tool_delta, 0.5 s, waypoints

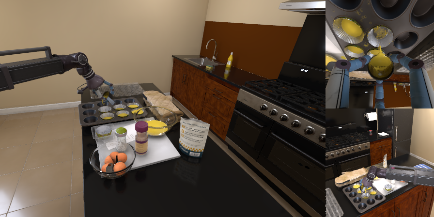R -293 414 896, 40 86 31, -19 -25 95, 52, tips 0 -32 146, 31 17 146, -31 17 146. Camera 1463, 3 46 89, 100 -7 0

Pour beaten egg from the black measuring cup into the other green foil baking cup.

R491505476489482500485t500508498i489494497m512494497
